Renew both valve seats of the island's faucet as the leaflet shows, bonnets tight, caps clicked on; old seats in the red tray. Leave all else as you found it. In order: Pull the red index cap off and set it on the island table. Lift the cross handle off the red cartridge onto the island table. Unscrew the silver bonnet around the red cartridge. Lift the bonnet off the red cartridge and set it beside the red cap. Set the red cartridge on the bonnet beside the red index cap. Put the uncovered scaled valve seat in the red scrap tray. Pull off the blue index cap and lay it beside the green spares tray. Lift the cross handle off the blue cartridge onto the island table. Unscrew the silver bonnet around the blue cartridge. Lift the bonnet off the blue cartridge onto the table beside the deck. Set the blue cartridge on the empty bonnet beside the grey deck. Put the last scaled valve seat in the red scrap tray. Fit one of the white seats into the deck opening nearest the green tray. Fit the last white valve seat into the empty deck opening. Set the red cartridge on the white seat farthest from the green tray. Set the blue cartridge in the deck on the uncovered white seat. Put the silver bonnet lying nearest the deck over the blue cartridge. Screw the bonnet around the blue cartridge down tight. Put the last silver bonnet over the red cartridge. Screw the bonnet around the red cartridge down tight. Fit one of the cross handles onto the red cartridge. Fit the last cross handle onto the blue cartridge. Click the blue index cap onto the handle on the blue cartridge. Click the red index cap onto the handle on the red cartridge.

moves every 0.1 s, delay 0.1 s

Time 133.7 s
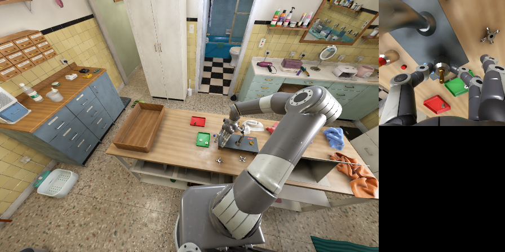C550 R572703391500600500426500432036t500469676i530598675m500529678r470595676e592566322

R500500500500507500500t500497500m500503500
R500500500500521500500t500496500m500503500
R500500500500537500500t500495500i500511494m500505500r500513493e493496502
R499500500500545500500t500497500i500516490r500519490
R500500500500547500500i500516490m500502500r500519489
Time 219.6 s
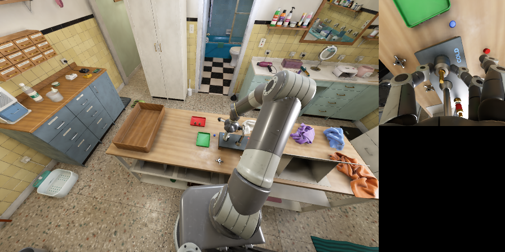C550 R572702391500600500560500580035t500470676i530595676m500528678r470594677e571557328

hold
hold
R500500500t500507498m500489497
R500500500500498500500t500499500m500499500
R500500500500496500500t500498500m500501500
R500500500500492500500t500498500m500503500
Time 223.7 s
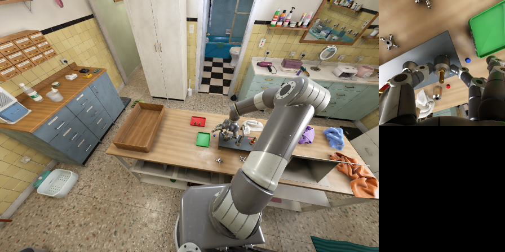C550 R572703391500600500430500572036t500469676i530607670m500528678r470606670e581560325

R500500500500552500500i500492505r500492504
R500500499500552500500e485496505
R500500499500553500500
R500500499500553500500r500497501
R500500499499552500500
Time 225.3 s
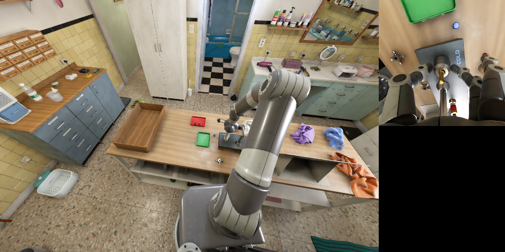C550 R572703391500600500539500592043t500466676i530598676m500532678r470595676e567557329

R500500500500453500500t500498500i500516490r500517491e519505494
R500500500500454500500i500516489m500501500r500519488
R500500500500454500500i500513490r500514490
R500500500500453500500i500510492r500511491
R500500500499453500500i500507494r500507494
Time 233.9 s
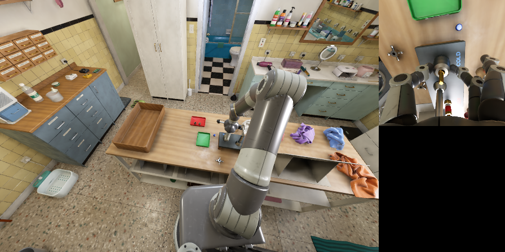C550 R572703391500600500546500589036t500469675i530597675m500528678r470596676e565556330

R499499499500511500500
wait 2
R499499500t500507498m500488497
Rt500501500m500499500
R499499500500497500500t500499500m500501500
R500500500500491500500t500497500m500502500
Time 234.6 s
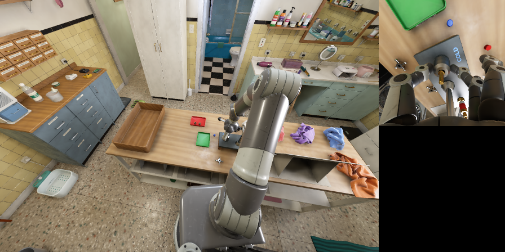C550 R572703391500600500562500579038t500468676i530595676m500529678r470595676e562556331

R500500500500476500500t500496500m500503500
R501500500500461500500t500496500m500503500
R500500500499454500500i500505497m500504500r500505497
R500500500499453500500i500515492r500516491
R500500500500453500500t500499500i500517491r500517491e520504494
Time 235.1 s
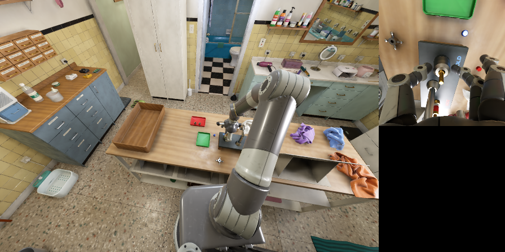C550 R572703391500600500504500600047t500464676i530598675m500534678r470597675e567557330

R500500499500453500500t500499500i500521487r500516490
R501500499500454500500i500514490r500514490
R500500500500454500500i500510492r500512491
R500500500500453500500i500505496r500509493
R500500500500453500500
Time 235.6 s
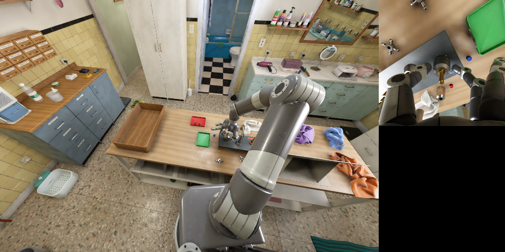C550 R572703391500600500423500564048t500463676i530620661m500535678r470622659e577559326

R500500500500454500500i500504496
R500500500500454500500r500501499
R500500500500454500500r500502498
R501500500499454500500
R500500501500453500500e516510496
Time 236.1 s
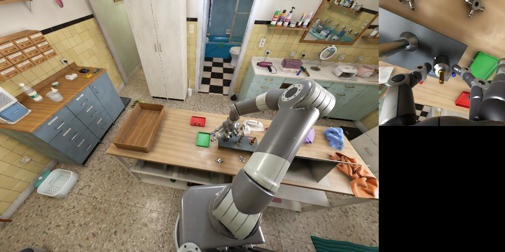C550 R572703391500600500402500478049t500463676i530624657m500535678r470623659e585562324

R499501500500456500500
R500500499500474500500r500503497
R500500500500492500500
hold
hold
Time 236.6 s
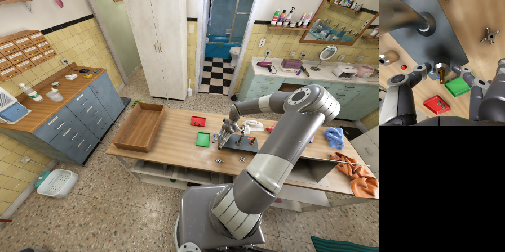C550 R572703391500600500426500432049t500463676i530625657m500535678r470622659e590565322

Rt500504500m500495500r500502498
R500500500500501500500t500505500m500494500
R500500500500502500500
R500500500500503500500t500505500m500494500
R500499500500505500500t500499500m500498499
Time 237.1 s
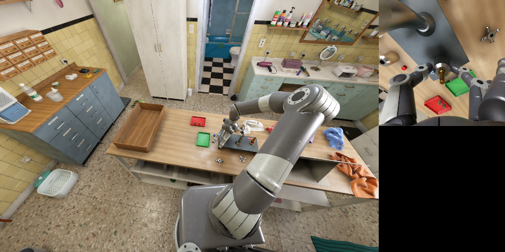C550 R572703391500600500425500434040t500467676i530625657m500531679r470621660e590566322

R500500500500510500500t500504499i500498502m500491497r500502498
R500500500500526500500t500510497i500493506m500484494r500498501
R501500500500542500500t500514496i500493506m500479493r500494505
R500500500500549500500i500492506r500493506
R500499500500551500500i500492506r500494504
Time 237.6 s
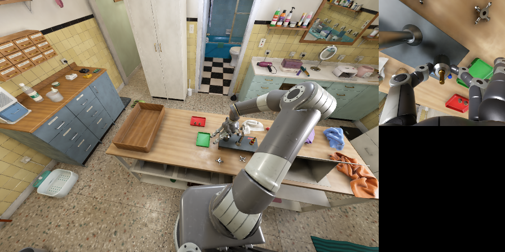C550 R572703391500600500402500478036t500469675i530619662m500528677r470615665e587564323

R500499500500551500500i500492506r500495503
R500499500500552500500i500492505r500495503e487494504
R500499500500553500500i500492505r500493504
R500499499500553500500i500492505r500492505
R500499499500553500500i500492505r500493504
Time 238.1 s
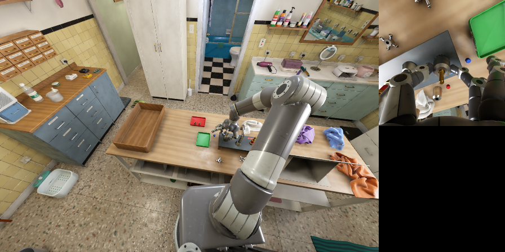C550 R572704391500600500430500571036t500469675i530607670m500528677r470606671e579560326

R500499499500553500500i500492505r500494503
R500500500500553500500
R499499500500553500500
R499499499500552500500i500499500r500497501
R499500500500551500500e483497505
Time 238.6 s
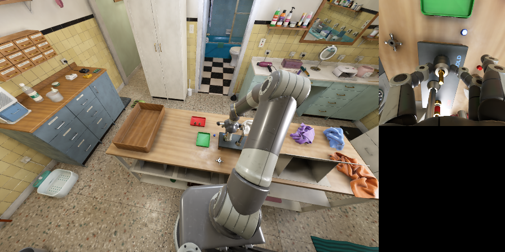C550 R572704391500600500526500597036t500469675i530598675m500528677r470599675e568557329

R499499500500534500500r500497501
R499499500500513500500i500498501r500498501
hold
hold
R500499500500498500500t500508498i500499500m500488497
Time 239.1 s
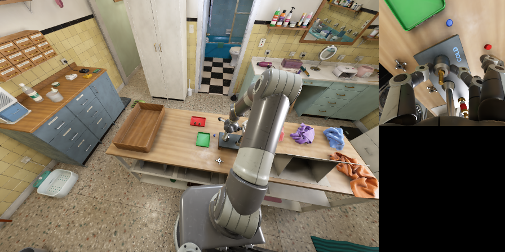C550 R572704391500600500563500577036t500469675i530596676m500528677r470595676e563556331

Rt500501500i500501499m500498500
R500499500500496500500t500499500m500501500r500501500
R500500500500491500500t500497500m500502500
R500500500500476500500t500497500i500501500m500503500
R500500499500461500500t500497500m500503500
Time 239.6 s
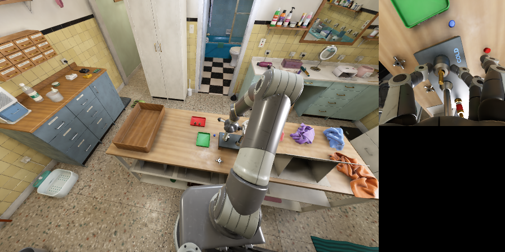C550 R572704391500600500553500585041t500466676i530597675m500530678r470596676e564556331

R500500499500454500500t500497500
R500500500500453500500t500498500i500510495m500502500r500510494
R500500500500453500500i500517490m500502500r500516491
R500500500500453500500i500516490m500502500r500517490e518506495
R500500500500454500500i500513491r500516489
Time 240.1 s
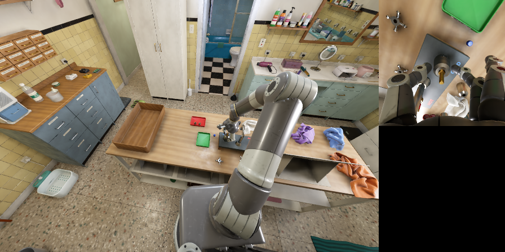C550 R572703391500600500467500594047t500464676i530609669m500534678r470607670e572558328

R501500500500454500500i500512491r500513490
R500500500500453500500t500499500i500509492r500510492
R500500500500453500500r500506495
R500500500500454500500i500504496r500503497
R500500500500454500500i500505496
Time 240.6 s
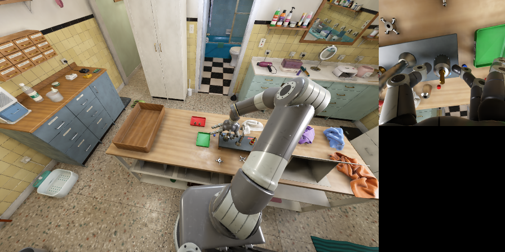C550 R572703391500600500405500531048t500463676i530619662m500535678r470623658e581561325

R500500500500454500500e515508495
R500500500500454500500i500505496
R500500500500453500500i500502498
R500500500500456500500
R500500500500474500500
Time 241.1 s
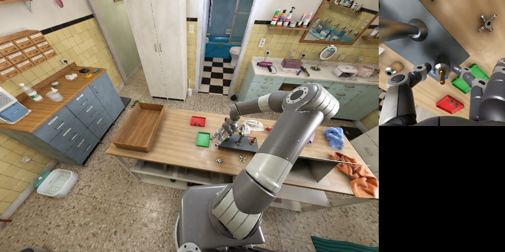C550 R572703391500600500417500444049t500463676i530624658m500535678r470624657e589564323

R500501500500492500500i500502498
hold
hold
Rt500504500i500502498m500496500
R500499500500501500500t500510500m500495500
R500499500500502500500t500505500m500495500
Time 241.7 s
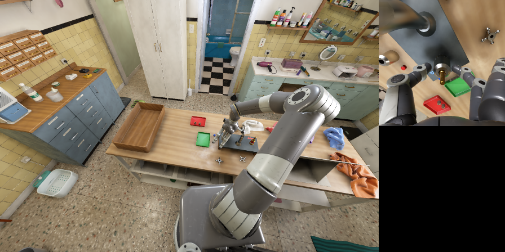C550 R572703391500600500426500433048t500463676i530623659m500534678r470624657e590566322

R500500500500503500500t500505500m500495500
R500500500500505500500t500501500m500499500
R500500500500510500500t500506499i500501499m500492498r500497503
R500500500500526500500t500511497i500497502m500484495r500493506
R500500500500542500500t500514496i500493505m500479493r500493506e491495503
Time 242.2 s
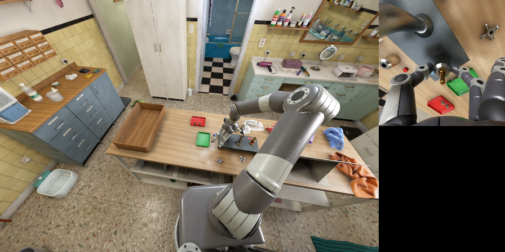C550 R572703391500600500420500440038t500469676i530622660m500530678r470624657e589565322

R500500500500549500500i500492506r500492506
R500500500500551500500t500514496i500495504m500479494r500492506
R500500500500552500500i500498501r500492506
R500500500500552500500r500492505
R500500500500552500500i500499500m500479493r500492505e486494505
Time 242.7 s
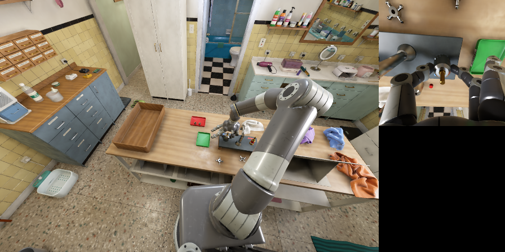C550 R572703391500600500404500528035t500470676i530608670m500529678r470612667e582561325

R500500500500553500500r500492505
R500500500500553500500r500492505
R500500500499553500500r500492504
R500500500499553500500
R500500500500553499500
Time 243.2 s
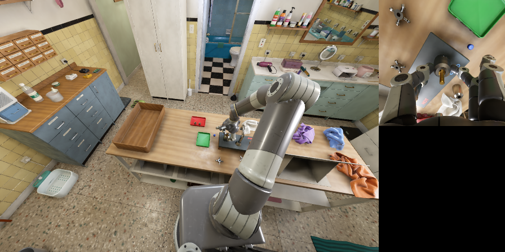C550 R572704391500600500475500597035t500470676i530602674m500529678r470600674e573558328

R500499500500553499500r500496501
R500499500500551500500e485497504
R501500500500534500500
R501499500500513500500
hold
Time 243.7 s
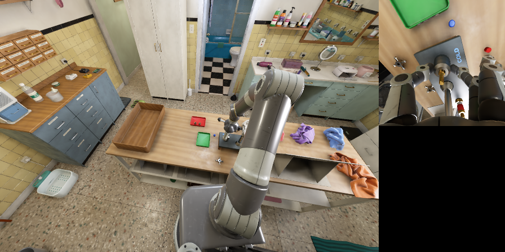C550 R572704391500600500561500579035t500470676i530601674m500529678r470594676e564556331

hold
Rt500509498i500504498m500488497
R500500500500498500500t500501500i500501500m500498500
R500500500500496500500t500499500m500501500
R500500500500492500500t500498500m500502500
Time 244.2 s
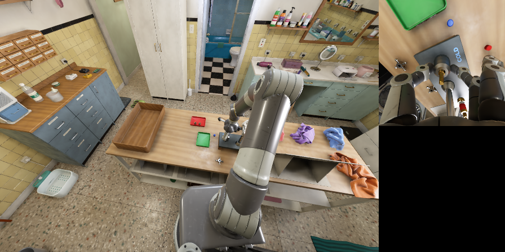C550 R572703391500600500561500579037t500469676i530603674m500529678r470594676e564556331

R500500500500476500500t500497500m500503500
R500500499500460500500t500495500i500505497m500505500r500506498
R500500499500454500500t500495500i500509495m500504500r500518491
R500500500500453500500i500513491r500520489
R500500501500453500500i500516488r500518488
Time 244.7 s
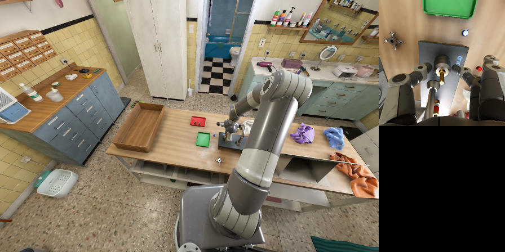C550 R572703391500600500503500600048t500464676i530605672m500535678r470605671e569557329

R500500500500454500500i500511492r500514489
R500500500500454500500i500512491r500510492
R500500500500453500500r500507495e519507495
R500500500500453500500
R501500500500454500500i500502498
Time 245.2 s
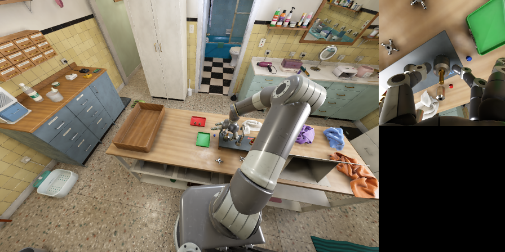C550 R572703391500600500423500563049t500462676i530623659m500535678r470624657e578560326

R500500500500454500500
R499500500500453500500
R500500500500453500500i500503497
R500500500500454500500
R500500500500454500500
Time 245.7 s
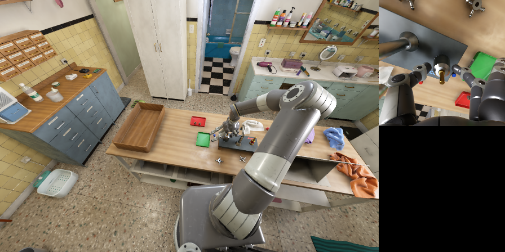C550 R572703391500600500403500477049t500462676i530622659m500535678r470624657e586563323

R500500500500457500500
R500500500500474500500
R500500500500492500500
hold
R500500500
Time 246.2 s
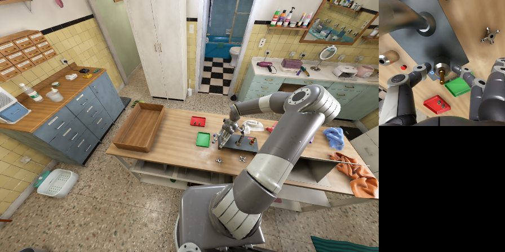C550 R572703391500600500426500432049t500462676i530622659m500535678r470624657e590566322

Rt500505500i500503498m500496500
Rt500506500m500495500
Rm500495500
R499500500500501500500t500506500m500495500e502502500
R500500500500503500500t500502500m500499500e501502500
R500500500500505500500t500507498i500498502m500491498r500498501e499500501
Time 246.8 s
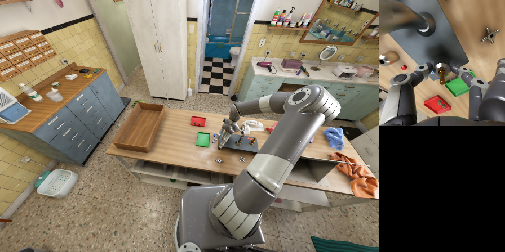C550 R572703391500600500425500433040t500467676i530624657m500531678r470624657e591566322

R500500500500510500500t500512496i500493506m500483494r500495505e498499501
R500500500500525500500t500515495m500477492r500493506
R500500500500541500500i500492506r500492506
R500500500500548500500t500515496i500492506m500477493r500492506
R500499500500549500500i500492506r500492506
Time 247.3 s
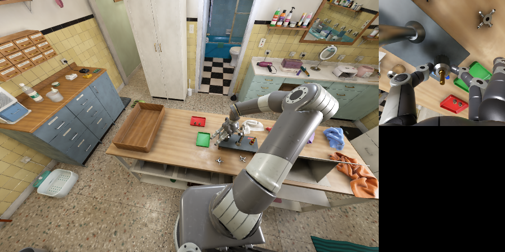C550 R572704391500600500405500468036t500469676i530618663m500529678r470618663e588564323

R500499500500549500500i500492505r500492505
R500499500500549500500i500492505r500492505e487494504
R500499500500549500500t500515495i500492505r500492505
R500500500499549500500i500492505r500492505
R500500500499549500500i500492505r500492504
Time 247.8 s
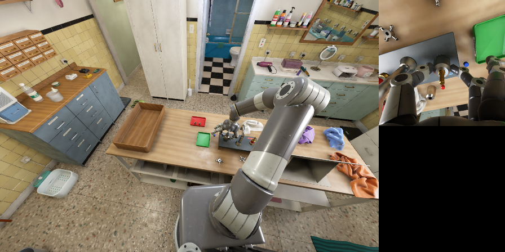C550 R572703391500600500419500559036t500469676i530606671m500529678r470606671e580560326

R500499500500548499500
R500499499500543499500
R500500500500536500500i500499500r500497501
R500500500500527500500
R500500500500518500500e497499501
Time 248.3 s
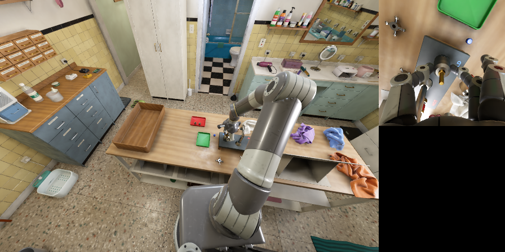C550 R572703391500600500491500600035t500470676i530598676m500528678r470597675e571558329

R498500499500510500500i500498500r500499501
hold
Ri500497501
hold
R497500500500503500500t500517495m500475491
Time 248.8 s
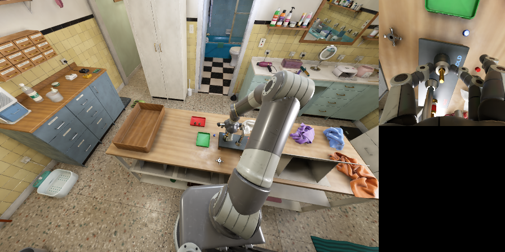C550 R573703391500600500508500600035t500470676i530595676m500528678r470595676e570557329

R496500500500515500500t500519494m500472489
R496500500499528501500
R495500501500529501500
R498501500500525500500
R499501500500515500500
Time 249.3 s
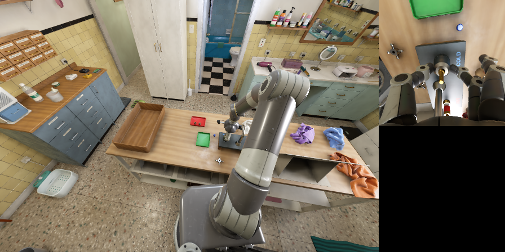C550 R572703391500600500539500592034t500470676i530594676m500528678r470595677e567557330

hold
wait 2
Rt500510497m500485495
Rt500499500m500499500
Rt500498500m500501500
Rt500497500m500502500
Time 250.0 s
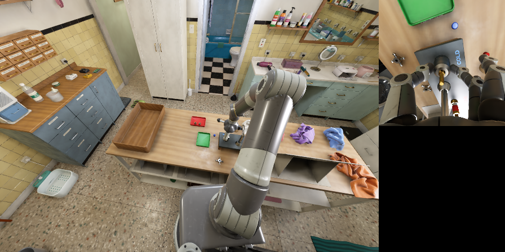C550 R572703391500600500550500587037t500469676i530594676m500529678r470595677e565556330

Rt500497500m500503500
R501499499t500494500i500509496m500506500r500508496
R500489500t500494500i500519490m500506500r500517491
R500478500500499500500t500496500i500520489m500504500r500521487
R501467501500498500500i500516489r500519487
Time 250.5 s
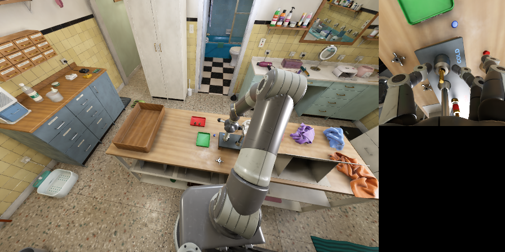C551 R572702391500600500551500586049t500463676i530603673m500535678r470603673e565555329

R503461504500498500500i500512491r500513489
R511459512499496500500i500509492r500509493
R519461521499493500500
R527471530499492500500i500502498r500503497
R533483535499491500500i500505496r500505496
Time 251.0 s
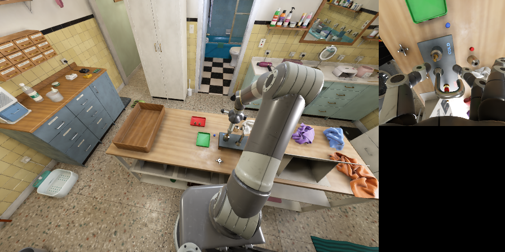C550 R577681396500600500544499590052t500462676i530621661m500537678r470621661e564548322

R536497538500489501500i500505496
R535508538500488500500i500504496
R533519535500489500500i500501499
R530527533501489500500i500502498e520545524
R526537527501490499500e518546521
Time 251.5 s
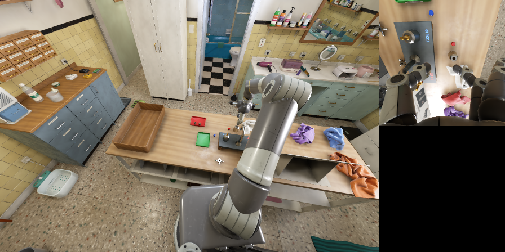C550 R595680416499600499525501597052t500462676i530622659m500537678r470623658e574564333

R520543521501492499500
R512544514501493499500
R505541507501495499500
R501533502
R500524500502499500500
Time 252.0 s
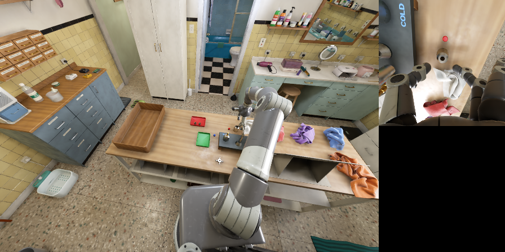C551 R605702426500600498510502599052t500462676i530623659m500537678r470623658e580587342

R500515500
R500508500
R500504500
hold
hold
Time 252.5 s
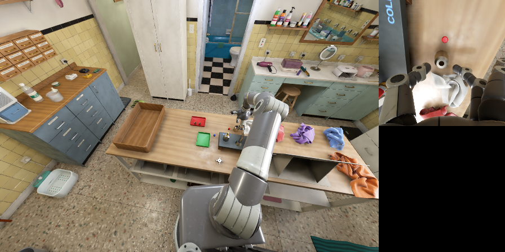C550 R605710426500600500509500600052t500462676i530623659m500537678r470623658e581592344

hold
R499509500
R499518500
R499520500
R499516500
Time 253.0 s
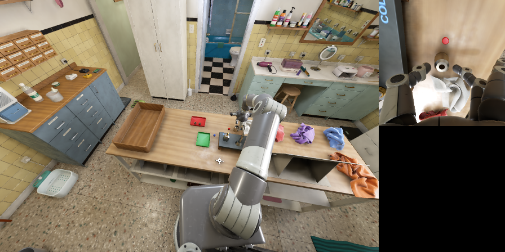C551 R605715426500600500509500600052t500462676i530623659m500537678r470623658e582594344

R499511500
R500506500
R500503500
hold
R500500500
